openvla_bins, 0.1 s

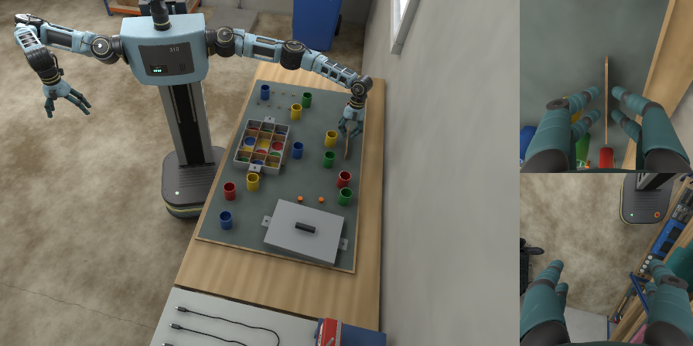R -711 -236 1308, -1 60 80, 99 -10 8, 112, tips 19 -66 131, 19 66 131, -19 66 131, -19 -66 131. L 377 -170 1487, -5 73 68, 97 19 -13, 14, tips 19 15 131, 19 -15 131, -19 -16 131, -19 16 131. Base. Camera 1135, 1 -61 -80

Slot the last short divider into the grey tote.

128 128 128 128 128 128 255 128 128 128 128 128 128 128 128 128 128 128 128 128 129 130 128 128 128 9 128 127 128 128 128 128 128 128 128 128 128 128 128 128 128
